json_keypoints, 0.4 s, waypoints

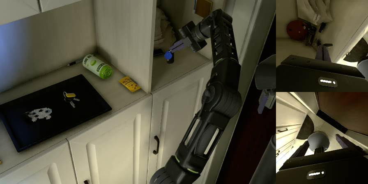R 434 -199 1148, 0 0 -100, 0 -100 0, 110. L 647 213 1258, 36 56 -74, -40 -63 -67, 3. Camera -447 264 1985, 74 7 -67, 11 -99 2
{"right": {"points": [433.9, -199.1, 1267.9, 434.0, -134.0, 1148.0, 434.0, -264.0, 1147.8]}, "left": {"points": [603.7, 145.4, 1347.2, 642.6, 205.9, 1250.5, 651.7, 220.3, 1265.8]}}

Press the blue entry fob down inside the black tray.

{"right": {"points": [434.1, -198.4, 1267.9, 434.3, -133.3, 1148.0, 434.3, -263.3, 1147.9]}, "left": {"points": [603.6, 145.2, 1346.9, 642.2, 205.6, 1249.9, 651.8, 220.8, 1266.2]}}
